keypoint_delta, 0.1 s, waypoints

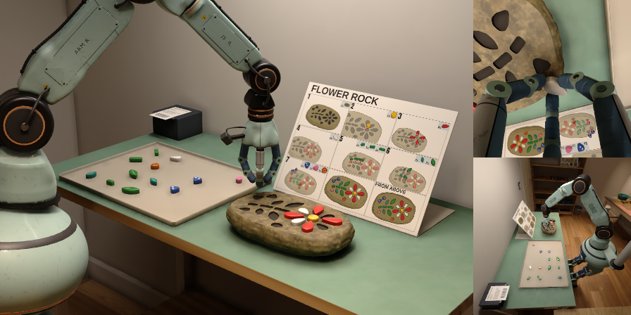R 52 653 1612, -1 100 0, 3 0 100, 18, tips 0 -17 147, 15 8 147, -15 9 147. Base. Camera 753, 0 35 94, 100 0 0

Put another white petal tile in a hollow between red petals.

R531499456505499514499499485t500504499i495498498m504498498 B500500500
